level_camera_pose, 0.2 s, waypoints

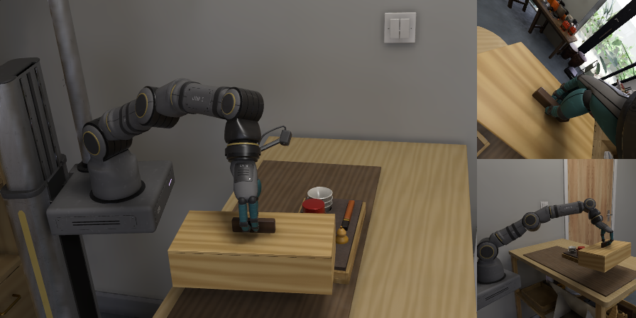R -22 577 957, 4 100 5, -16 6 -99, 9, tips 14 29 105, 18 51 105, 4 50 104. Base. Camera 767, -4 42 91, 100 8 0
R495644489504600505484506401009t500500500i500500500m500500500 B500500500

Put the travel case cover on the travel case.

R497635492503600506506506400000t500516495i499491497m501493497
